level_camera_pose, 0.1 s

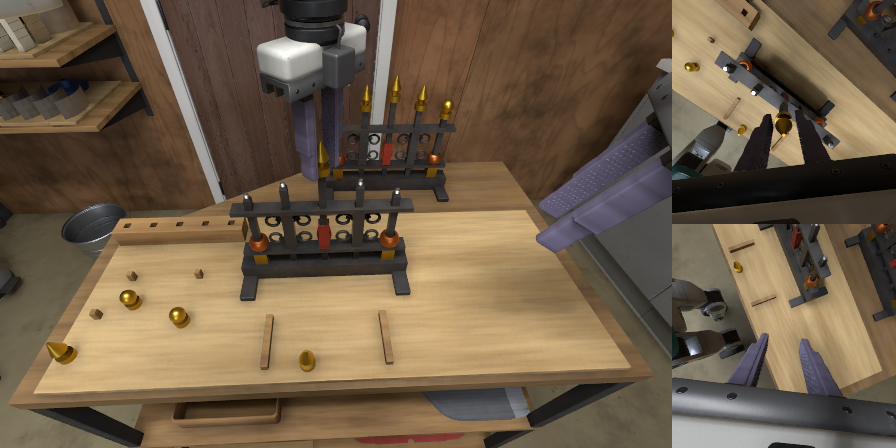R 238 239 236, -30 94 16, 46 0 89, 47. L -22 264 378, 0 100 0, 66 0 75, 35. Base. Head -3 46. Camera 531, 0 72 70, 100 0 0
R559560309470594516546500589047 L495566345500600500566500575035 B500500500 E500500

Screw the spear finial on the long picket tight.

R560560309 L495566344501600500522500598035 E501500
